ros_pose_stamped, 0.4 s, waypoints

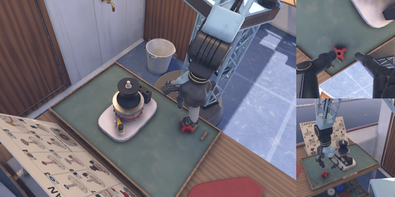R 480 424 97, 3 -2 -100, -30 -95 1, 45, tips 0 -35 175, 30 125 157, 0 33 178, -30 123 159. Camera 820 709 699, -34 -51 -79, -88 47 7
pose: {position: {x: 0.4797, y: 0.4242, z: 0.0966}, orientation: {x: 0.988, y: -0.154, z: 0.015, w: 0.008}}
gripper: {position: 0.0450}
thumb: {thumb_x: 0.0000, thumb_y: -0.0349, thumb_z: 0.1754}
index: {index_x: 0.0303, index_y: 0.1246, index_z: 0.1568}
middle: {middle_x: 0.0000, middle_y: 0.0334, middle_z: 0.1779}
ring: {ring_x: -0.0303, ring_y: 0.1229, ring_z: 0.1586}

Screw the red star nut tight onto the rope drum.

pose: {position: {x: 0.4647, y: 0.4491, z: 0.0772}, orientation: {x: 0.979, y: -0.202, z: -0.004, w: 0.003}}
gripper: {position: 0.0456}
thumb: {thumb_x: 0.0000, thumb_y: -0.0354, thumb_z: 0.1755}
index: {index_x: 0.0303, index_y: 0.1241, index_z: 0.1575}
middle: {middle_x: 0.0000, middle_y: 0.0336, middle_z: 0.1783}
ring: {ring_x: -0.0303, ring_y: 0.1254, ring_z: 0.1562}
